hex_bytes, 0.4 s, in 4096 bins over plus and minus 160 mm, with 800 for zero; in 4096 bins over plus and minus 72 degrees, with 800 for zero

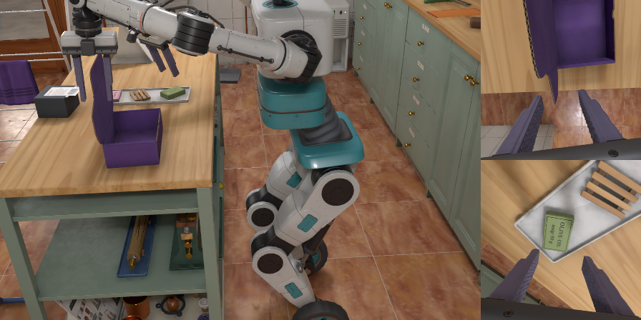R -290 663 1833, 24 94 23, -70 0 71, 68. L -397 525 1281, -6 100 0, 99 6 11, 56. Base. Camera 762, -2 50 87, 100 4 0

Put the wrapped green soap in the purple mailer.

8397E086B8008008007797FF7D57FB7FE7FF81D908800800800
